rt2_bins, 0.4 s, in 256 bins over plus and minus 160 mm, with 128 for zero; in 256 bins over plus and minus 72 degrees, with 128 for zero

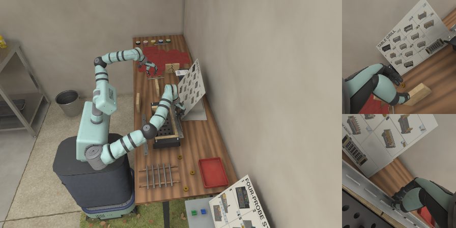R 601 63 1008, -28 -12 -95, 95 -14 -26, 0, tips 12 33 105, 21 42 106, 7 45 105. L 460 450 1081, 0 0 -100, -98 -18 0, 28, tips 12 -19 104, 17 -60 105, 4 -60 106. Base. Camera 432 -904 2026, 9 69 -72, 99 -13 0

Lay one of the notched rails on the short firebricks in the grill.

0 121 127 127 129 128 123 255 128 128 128 128 128 128 128 128 128 128 128 128 128 128 128 166 128 128 128 128 128 128 128 128 128 128 128 128
